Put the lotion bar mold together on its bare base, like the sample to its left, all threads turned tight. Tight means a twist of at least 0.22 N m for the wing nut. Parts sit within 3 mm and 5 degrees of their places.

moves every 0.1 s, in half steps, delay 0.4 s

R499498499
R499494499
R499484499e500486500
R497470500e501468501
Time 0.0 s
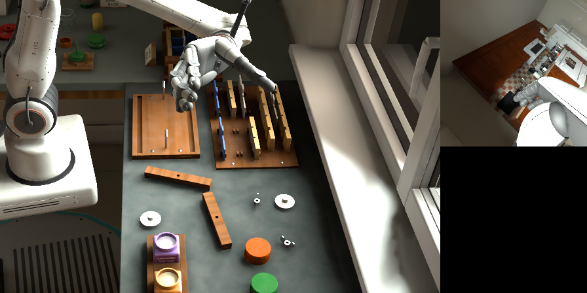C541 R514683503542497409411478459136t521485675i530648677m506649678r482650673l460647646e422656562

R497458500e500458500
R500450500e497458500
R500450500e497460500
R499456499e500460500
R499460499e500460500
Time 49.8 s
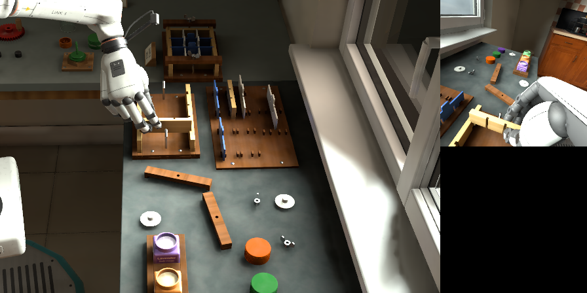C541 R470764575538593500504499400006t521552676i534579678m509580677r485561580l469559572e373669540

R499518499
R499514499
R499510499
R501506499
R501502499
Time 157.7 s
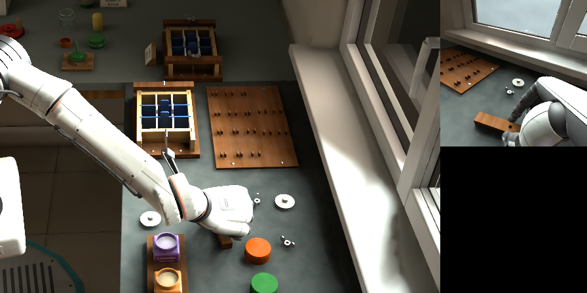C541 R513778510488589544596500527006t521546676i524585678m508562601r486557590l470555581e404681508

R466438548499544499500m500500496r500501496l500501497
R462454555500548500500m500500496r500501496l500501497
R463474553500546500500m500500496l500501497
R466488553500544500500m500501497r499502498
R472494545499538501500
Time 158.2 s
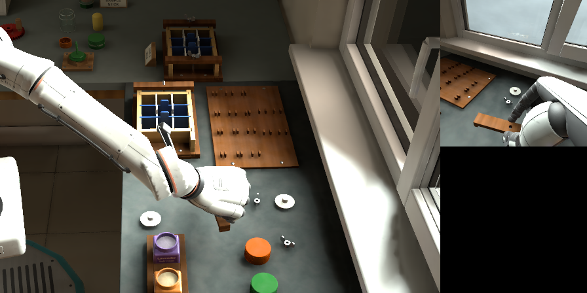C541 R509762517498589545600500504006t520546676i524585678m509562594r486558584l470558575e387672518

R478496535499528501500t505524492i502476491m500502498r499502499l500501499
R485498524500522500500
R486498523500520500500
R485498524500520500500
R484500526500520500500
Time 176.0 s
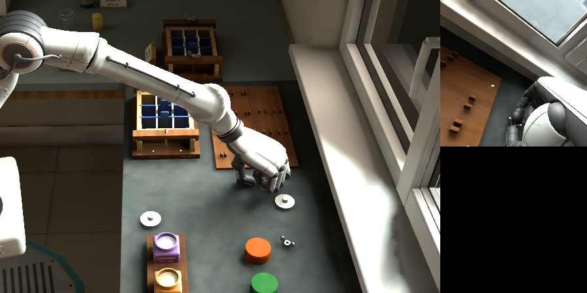C541 R539786543500600500599500489001t524549654i526581655m509561601r486557590l470557581e410682533

Rm500500496r500501496l500501497
Rm500500496r500501496l500501497
R499496499m500500496r500501496l500501497
R497484500m500501497r499501497l500501497
R496468502
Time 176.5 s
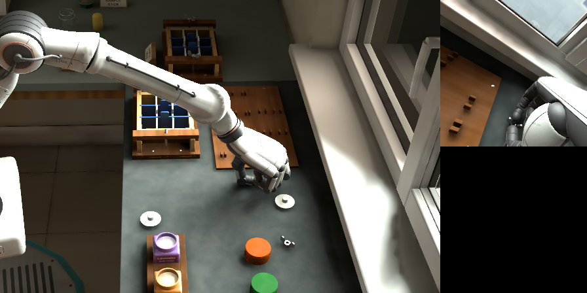C541 R539786543500600500599500489000t524549654i526581655m509561595r486558585l470558577e410682533

R492442506t500505499m500502498r499502498
R484424517500502500500
R464420543
R442428569500504500500
R426456587499506501500
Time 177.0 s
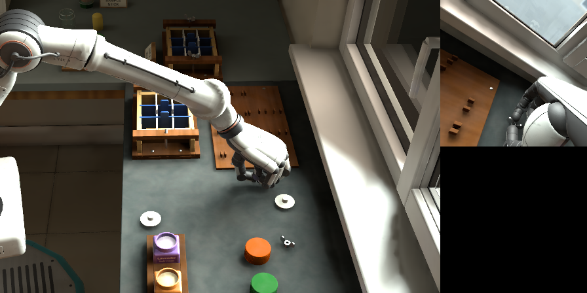C541 R538780543500600500599500489001t525550654i526581656m509563590r486559581l469559573e408680533

R419480597499506501500
R418496601500504503500
R414500603500506503500
R414502603500506503500
R414500603501506501500
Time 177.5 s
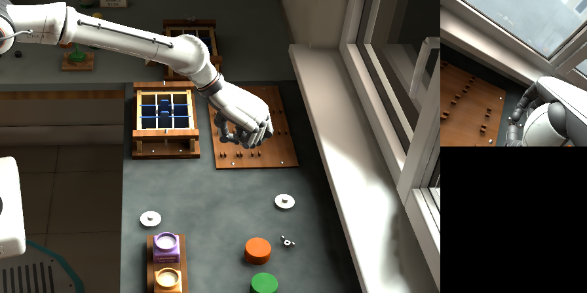C541 R523765562501600500599499485001t524550655i526581656m509564589r485560580l469559573e392673537

R414500603503506503500
R414500603502506504500
R414500603500506503500
R418500598500504503500
R425502591500502503500
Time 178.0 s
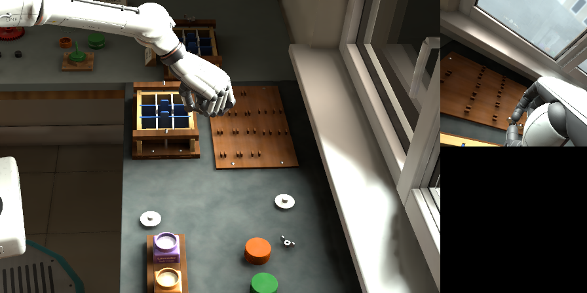C541 R500765590502600500598499479001t524550655i526581656m509564589r485560580l469559573e381670540

R434502578502502504500
R449500559
R466500539
R482500519501500501500
R495500506
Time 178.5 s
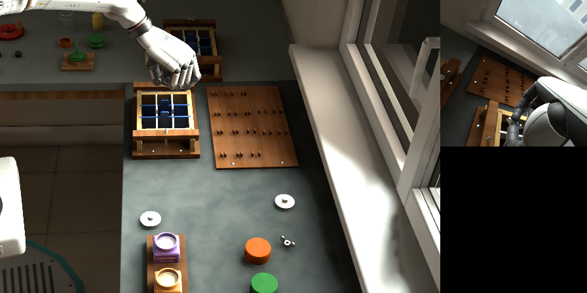C541 R478765617501600499597499474001t524550655i526581656m509564589r485560580l469559573e378671546

hold
hold
R500498497501500501500
hold
hold
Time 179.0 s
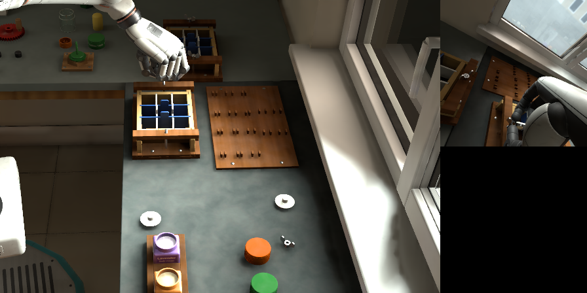C541 R475765621501600500597499474001t524550655i526581656m509564589r485560580l469559573e378671548

hold
hold
hold
R498498496
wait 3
R500498500500500503500
R500500500500500506500
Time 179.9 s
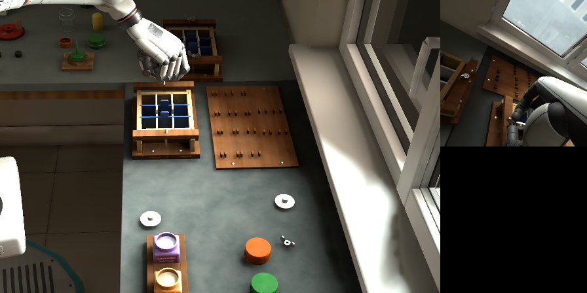C541 R475765621500600500597500474001t524550655i526581656m509564589r485560580l469559573e378671548

R501500499502500504500
hold
R500498497
R500502497500500500500
R500504497
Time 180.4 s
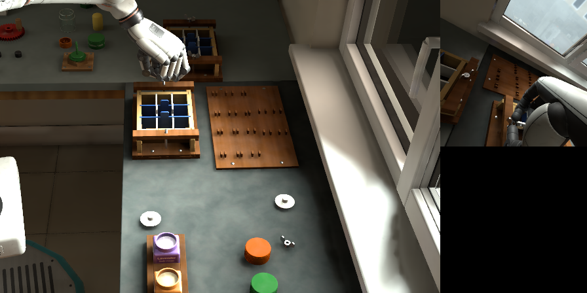C541 R475765621497600501597503474001t524550655i526581656m509564589r485560580l469559573e379671549

R500504497
R499504499
R499504499
R500504497
R500504497
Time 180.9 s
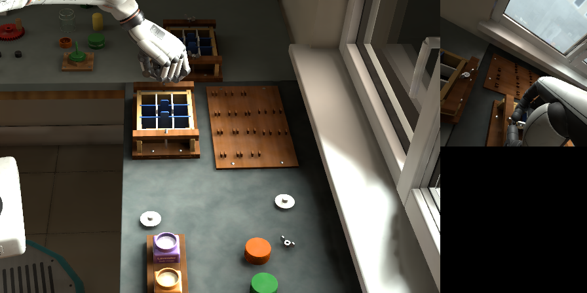C541 R475766621497600501597503474001t524550655i526581656m509564589r485560580l469559573e379671549

hold
R499502499
hold
hold
hold
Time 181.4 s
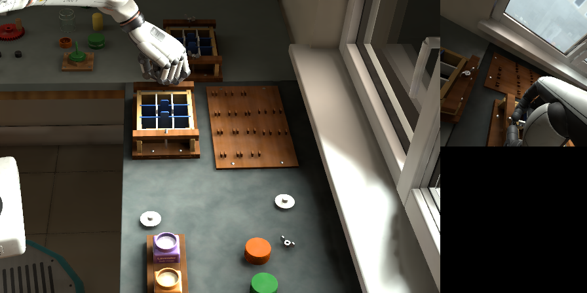C541 R475768621497600501597503474001t524550655i526581656m509564589r485560580l469559573e379672549

hold
Rt500502499i500498499
Rt500499500i500499500
Ri500501500
Rt500498500i500502500
Rt500498500i500503500
Rt500497500i499503500
Rt500492500i499508500m500499506r500500504l501498503
Rt500487501i498513500m500498510r500498505l500498504
Rt499484504i498517503m500499512r501496507l501497508
Rt496484512i497514510m500500509r500498508l500499505
Rt495491511i498508510m500500506l500500504
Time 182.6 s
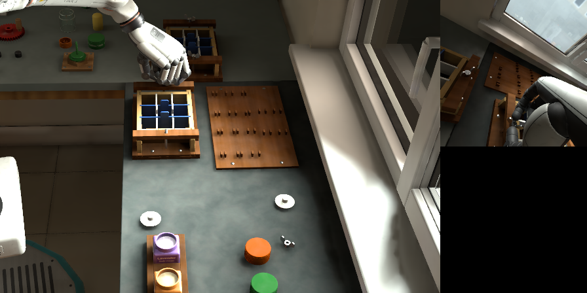C541 R475768621497600501597503474007t524546655i525585656m509564589r485560580l469559573e379672549

R498500496t499494508i499505508r500501505l500500502
Rt504494504i499508506r500500503l501500502
Rt500493502i499510506m500500501r500500503l501500502
Rt501493502i498512506l501500502
Rt497496500i498512505
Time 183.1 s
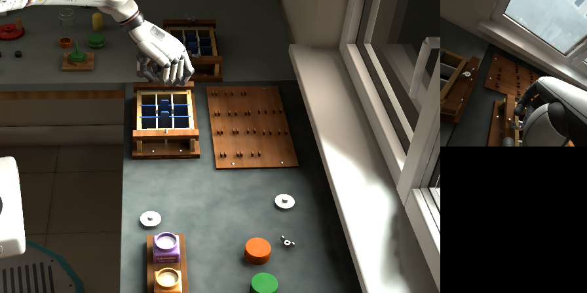C541 R475766621498600501597503474031t521530665i522601665m509562604r486557591l469557581e379671549

R497516497t495500498i498512504l500499501
R498512496t496502497i498512502
R498504496t501501500i499511502
R498494496
R501486496500498503500t503500502i500505500
